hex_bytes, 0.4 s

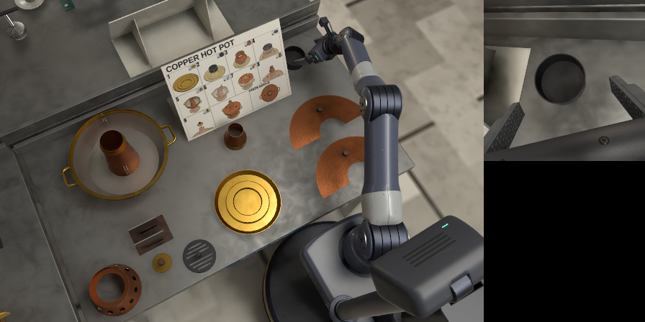R 275 1362 965, -45 81 38, 64 0 77, 110. Base. Camera 2195, 2 93 37, 100 -3 0

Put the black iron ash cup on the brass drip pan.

9157E48938A68AD721000800800800
